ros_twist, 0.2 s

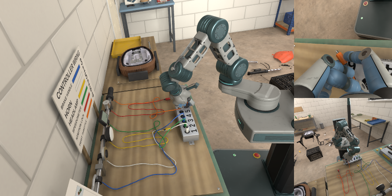R 422 -35 56, -31 -45 -84, 48 68 -55, 0, tips 0 18 132, 14 0 157, 0 -20 97, -15 0 158. Base. Camera 439 866 790, 17 -78 -60, -98 -12 -12

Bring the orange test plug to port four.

twist: {linear: {x: -0.001, y: 0.000, z: 0.006}, angular: {x: 0.00, y: 0.00, z: 0.00}}
gripper: {position: 0.000}
thumb: {thumb_x: 0.000, thumb_y: 0.000, thumb_z: 0.000}
index: {index_x: 0.007, index_y: 0.000, index_z: 0.008}
middle: {middle_x: 0.000, middle_y: 0.000, middle_z: 0.000}
ring: {ring_x: -0.002, ring_y: 0.000, ring_z: 0.005}
cmd_vel: {linear: {x: 0.000, y: 0.000}, angular: {z: 0.00}}
